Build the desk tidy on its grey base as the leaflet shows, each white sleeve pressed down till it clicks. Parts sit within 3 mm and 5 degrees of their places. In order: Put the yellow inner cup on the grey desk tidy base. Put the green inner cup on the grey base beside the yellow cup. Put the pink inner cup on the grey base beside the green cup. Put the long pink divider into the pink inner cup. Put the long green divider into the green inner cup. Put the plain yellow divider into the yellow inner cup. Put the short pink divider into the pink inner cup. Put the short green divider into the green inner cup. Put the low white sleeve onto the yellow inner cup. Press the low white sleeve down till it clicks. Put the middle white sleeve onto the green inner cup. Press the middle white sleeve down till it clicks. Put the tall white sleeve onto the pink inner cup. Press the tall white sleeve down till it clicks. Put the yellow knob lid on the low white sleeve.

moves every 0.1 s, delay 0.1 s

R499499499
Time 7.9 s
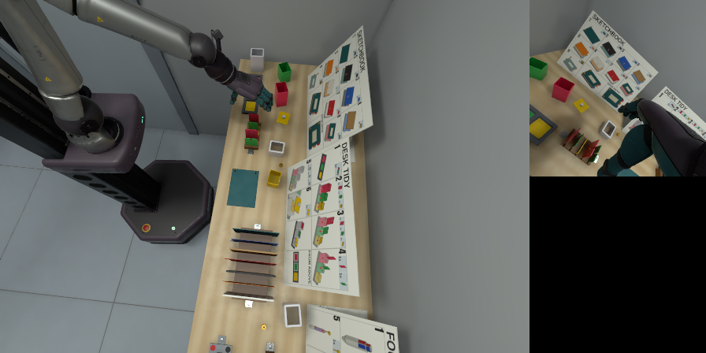C570 R487662374500600500600500498096t515488623i521606624m504606625r487607622l472604602e384565369

B504497500
B513489500
B525479500
B535470499
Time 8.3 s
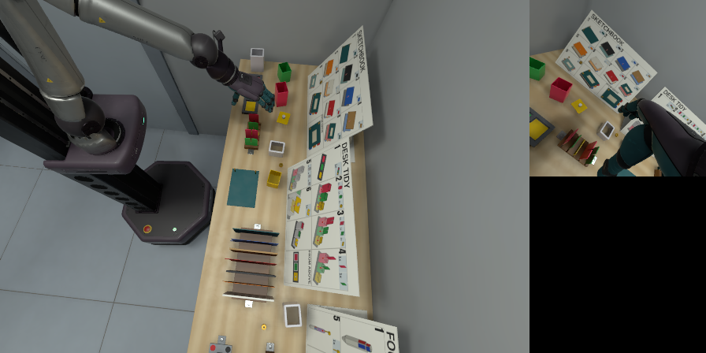C570 R490661372500600500600500498096t515488623i521606624m504606625r487607622l472604602e386565367

B541465499
B542464500
B537468500
B528476500
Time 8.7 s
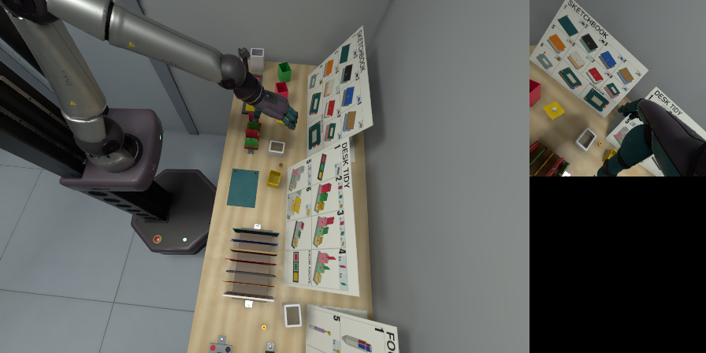C570 R508662355500600500600500498096t515488623i521606624m504606625r487607622l472604602e402564353

B516487500
hold
hold
hold
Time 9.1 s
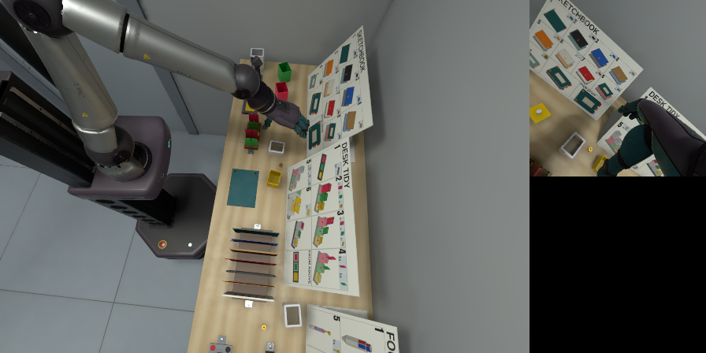C570 R513662350500600500600500498096t515488623i521606624m504606625r487607622l472604602e410564346

hold
hold
hold
hold
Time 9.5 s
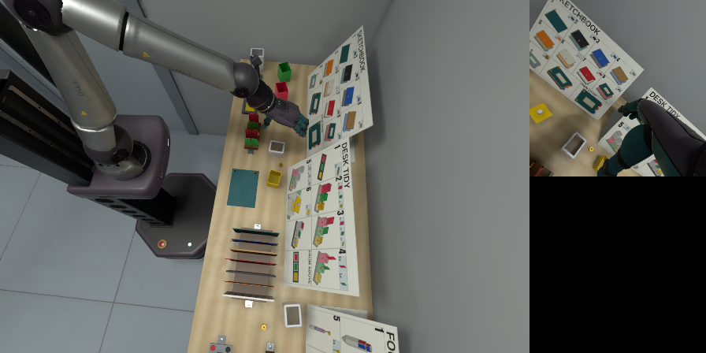C570 R513662351500600500600500498096t515488623i521606624m504606625r487607622l472604602e410565346

hold
Rr500499500
Ri501500500m501500500r500482501l500495503
Ri502500500r501452490l503467506
Ri502500500m502500500r502438461l507440489
Rr502458450l507444460
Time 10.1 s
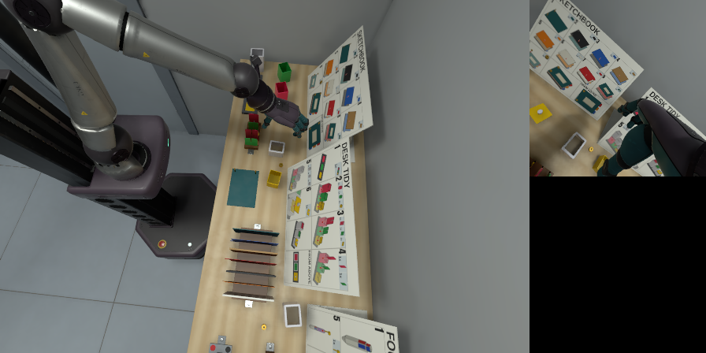C570 R513662351500600500600500498096t515488623i523605624m505606625r488569617l474581609e410565346

Rr501484463l502473455
Rr501498482l501495473
Rl500501490
R499500498t500504501i500494501m500495500r500500495l501500496
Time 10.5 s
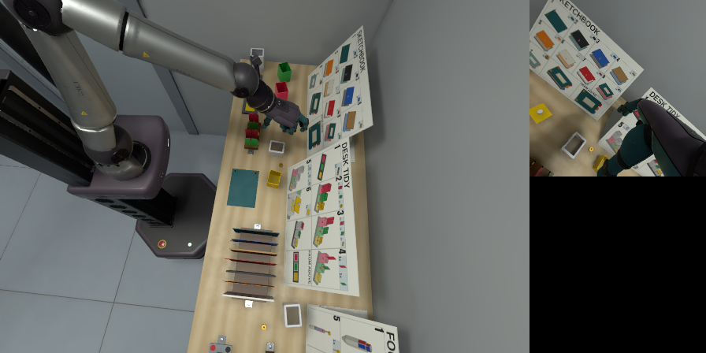C570 R513662351500600500600500498096t515488623i523606624m506606625r490540570l478539563e410565346

R498506492500502500500t500512501i500485501m500488500
R496514485500504500500t500512501i501486501m500488500
R494524474500508500500t500513500i501489500m500488500l500500499
R493532466500510500500t500512500i500496500m500488500
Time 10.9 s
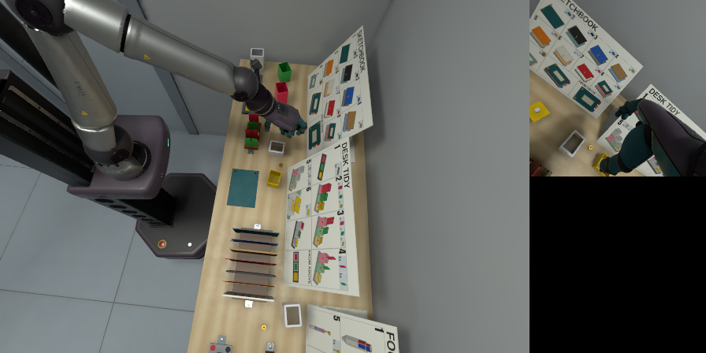C570 R513664348500600500600500496078t515500624i524591626m506594625r490540566l479539560e410565346

R492539459500512500500t500506500i500496500m500495500
R492543458500512499500t500505500i500496500m500495500
R492546460500511499500i500496500
R492549464500510499500t500508500m500496500r500501499
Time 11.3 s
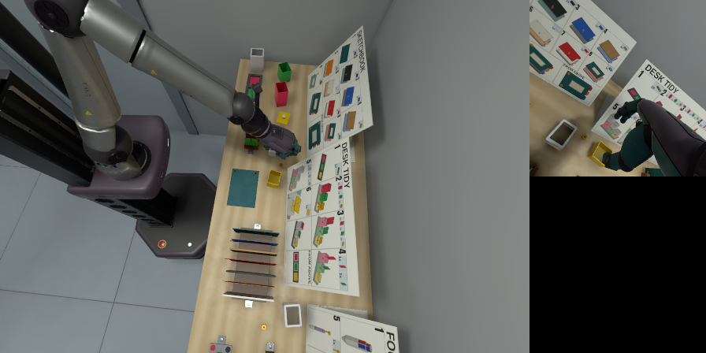C570 R510677336500600500599500483061t515509624i524585626m506585625r490540566l479539560e416566347

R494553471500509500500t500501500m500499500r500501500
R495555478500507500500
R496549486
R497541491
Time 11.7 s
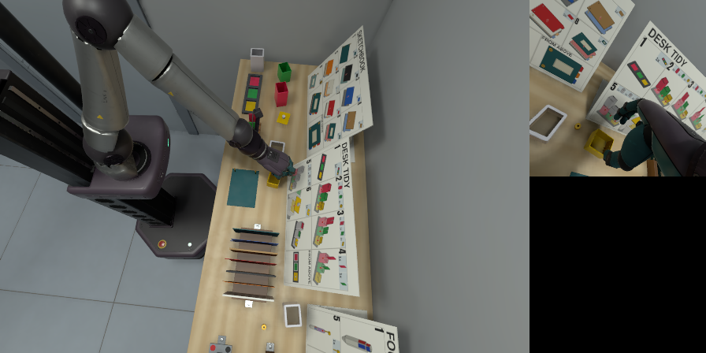C570 R509696327500600500596500473058t515511624i524583626m506583625r490541566l479539560e432572344

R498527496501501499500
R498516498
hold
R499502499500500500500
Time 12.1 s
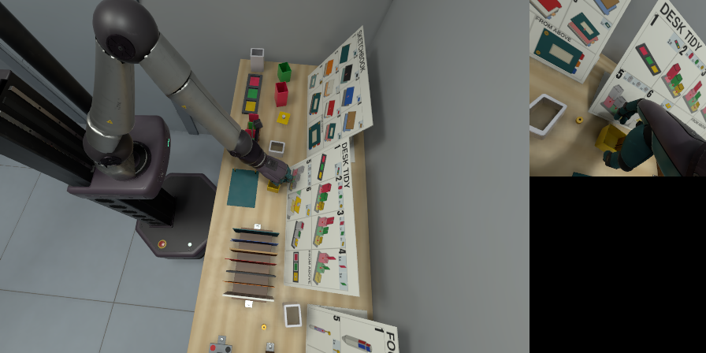C570 R508703326500600500596500473058t515511624i524583626m506583625r490541566l479539560e438575342

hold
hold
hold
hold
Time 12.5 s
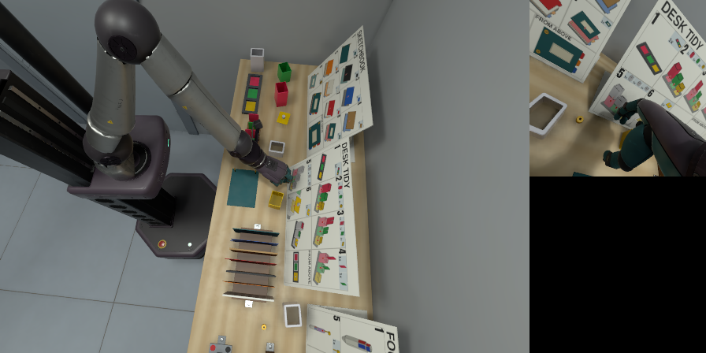C570 R508704326500600500596500473058t515511624i524583626m506583625r490541566l479539560e439576342

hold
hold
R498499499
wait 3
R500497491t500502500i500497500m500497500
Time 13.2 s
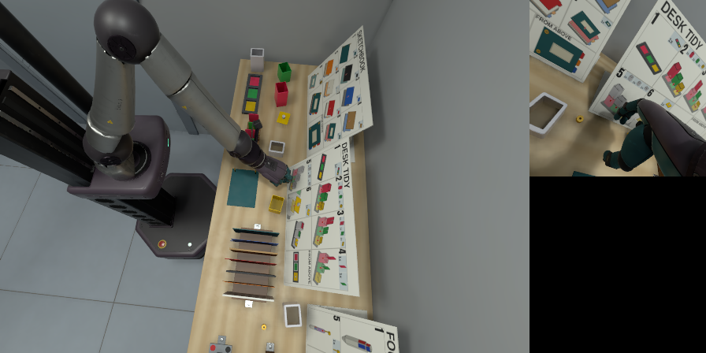C570 R508704326500600500596500473058t515511624i524583626m506583625r490541566l479539560e438576342

R500495481t500508500m500496500r500500499
R502492466t500502500m500498500r500499500
R502491455500501500500t500510499i500495499m500495499r500500499l500500499
R503490447t500498500i500499500m501500500r500500501l501500500
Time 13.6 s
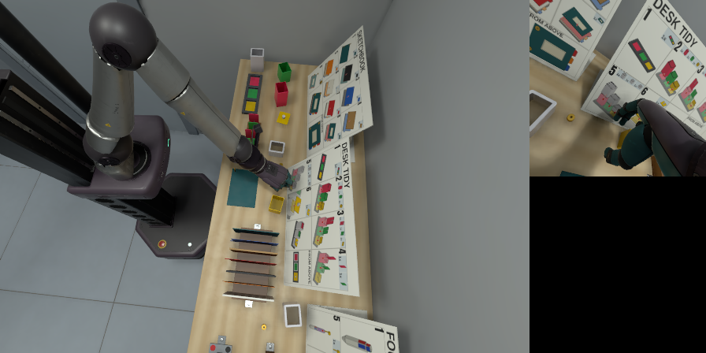C570 R509702319500600500596500472050t515515624i524581626m506580625r490540566l479539559e438575337

R503492446i500501500m500501500
R503499457l500500501
R502508471m500501500
R500511486
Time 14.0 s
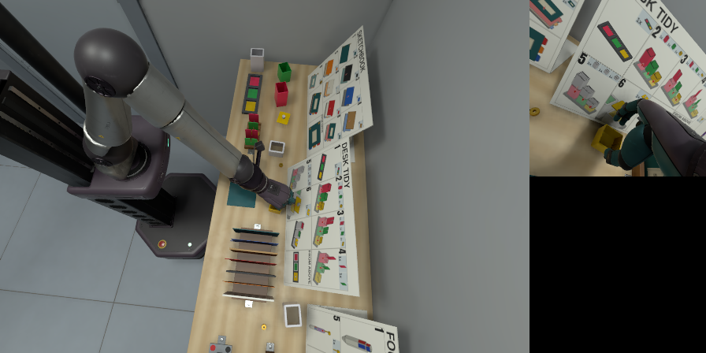C570 R510701303500600500596500472051t515514624i524580625m506580625r490540566l479539560e437574322

R500509494
R499504498500500499500
R499502499
hold
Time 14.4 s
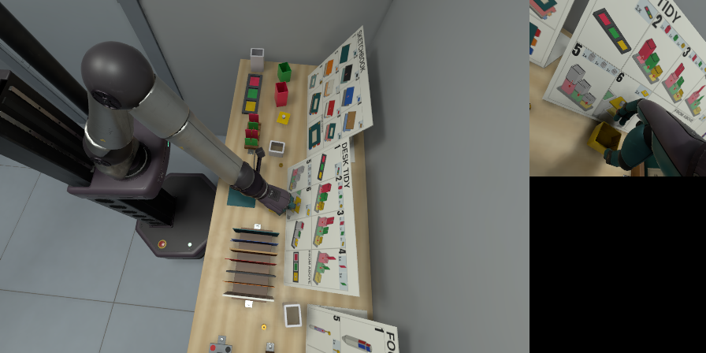C570 R510703301500600500596500472052t515514624i524580625m506580625r490540566l478539560e440576318

hold
hold
R499507500
R499514501
R499520501
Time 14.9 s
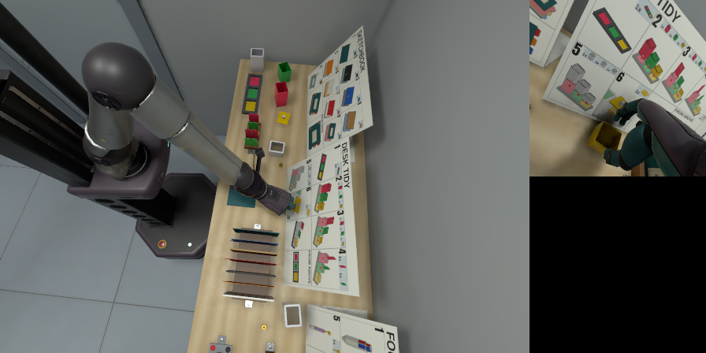C570 R510704301501600500596499472052t515514624i524580625m506580625r490540566l478539560e440576317

R499521501
R499515500
hold
R499503499
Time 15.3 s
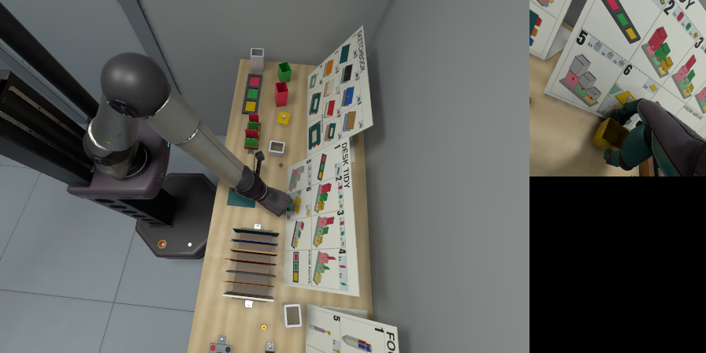C570 R510710301501600500596499472052t515514624i524580625m506580625r490540566l478539560e445580316

Rt500505500i500495500m500495500
hold
Rt500505500i500495500m500495500
Rt500504500i500495500m500495500
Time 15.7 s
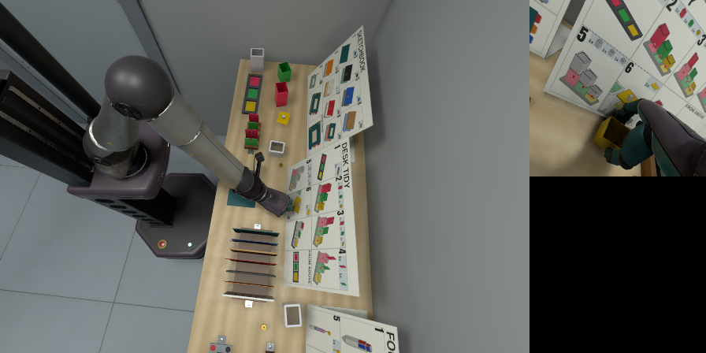C570 R510711301501600500596499472044t515518624i524576625m506576625r490540566l478539560e446580316

Rt500499500i500498500m500498500
Rt501516497i499493499m500493498r500500498l501500498
Rt503533490i498486496m499486495r500500497l501500497
Rt504543484i498480495m499481493r500500497
R499498500t504538486i498481495m499482493r500500497l501500497
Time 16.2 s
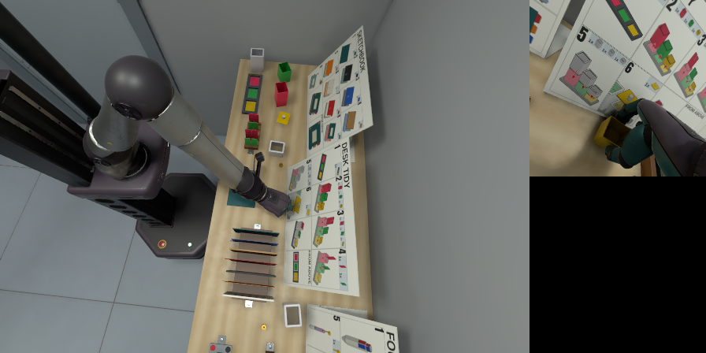C570 R510711301501600500596499472039t515520624i523574625m506574625r490540565l479539558e446580316

R499489500t503537487i498480495m500481494r500500497
R499478501t503533489i499481495m500483494r500500497l501501498
R498462504t502529491i499484496m500485495r500500497l500500498
R497449510t501525493i499487497m499487496l500500498
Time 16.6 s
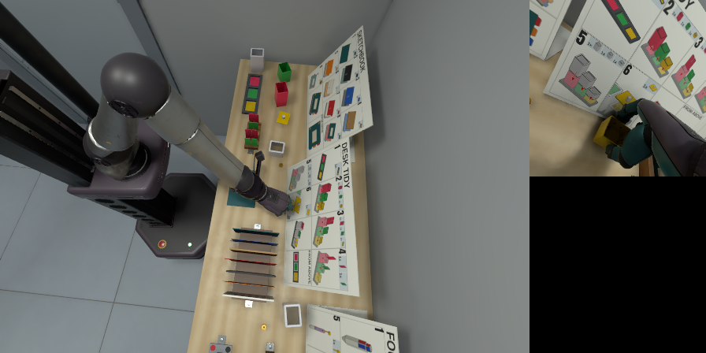C570 R510709301501600500596499472038t515521624i524574625m507574625r490540561l479539555e444579317

R494443521499499500500t501521495i499489498m499489497r500501497l500500498
R491445532t501519496i499490499m499490498l500501498
R488457543499498500500t501518496i499491498m500491497
R487468550500498499500t501517497m500492498r500501499l500501499
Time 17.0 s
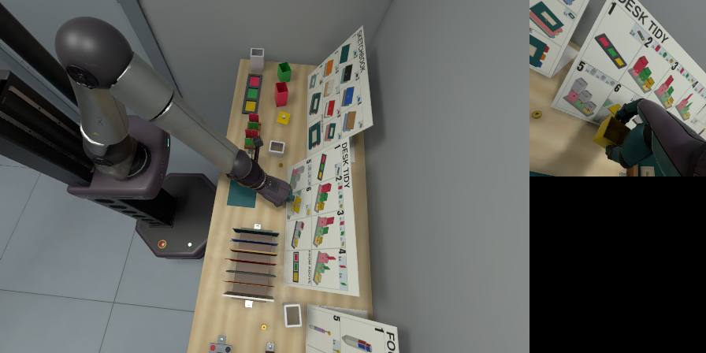C570 R508692307501600499596499472039t515520624i524574625m506574625r490541558l479540553e430570326

R485480555500497499500i499491498l500501499
R485488558499497499500t502522495i499490498m499490497r500501499l500501499
R483494561t502525494i499489498m499489497r499501499l500501499e473502552
R483497563499497499500r499501499e472506552
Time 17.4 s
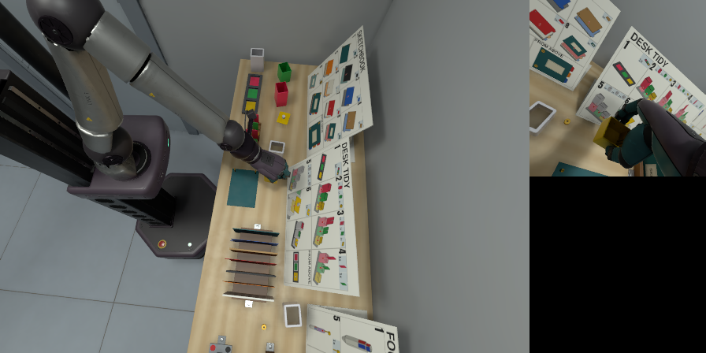C570 R504684324502600499597498475039t515519625i524573625m506573625r490542557l478541551e420567342

R483498564499497499500e470508551
R483498566499497499500t502524494e467511551
R483498567499497499500
R482498568499496499500
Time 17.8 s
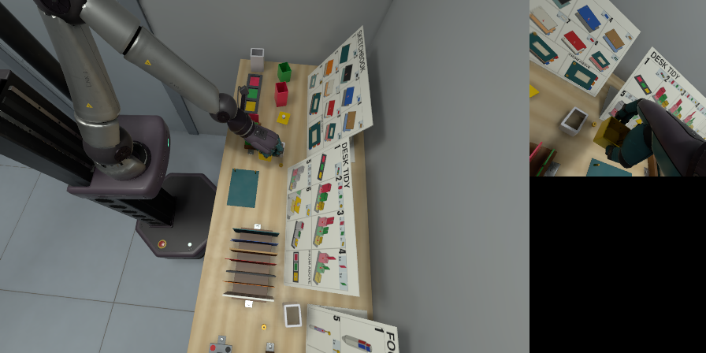C570 R500683344503600497597497478039t515520625i524573625m506573625r490542556l478542551e411569359

R482498568499496499500t502523494r500501500
R482498567499497499500
R481499567499497499500
R482499567499497499500
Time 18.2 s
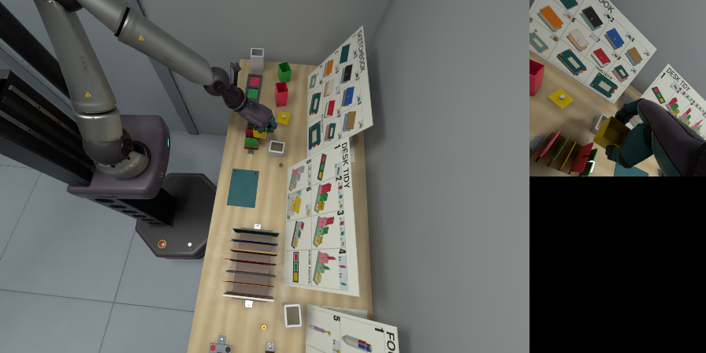C570 R495683367504600496598496481039t515520624i524573625m506574625r490543556l478542551e399574374

R482500567499497499500
R482501567499497499500
R482507565499497499500
R483518562499497499500
